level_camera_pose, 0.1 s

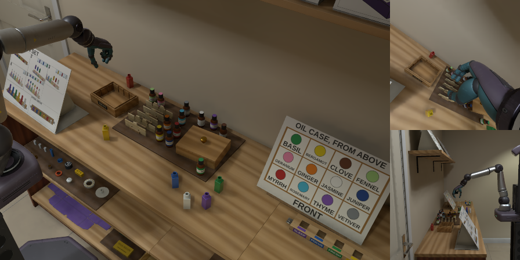R -364 877 1371, -1 100 0, 60 0 80, 32, tips 15 23 124, 24 70 125, 7 70 125, -10 40 66, -21 39 60. Base. Camera 1207, 1 67 74, 100 -2 0
R409719593499600500560500580032t500500500i500500500m500500500r500500500l500500500 B500500500

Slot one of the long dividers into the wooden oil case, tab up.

Rt500501500l501500500 B503470500
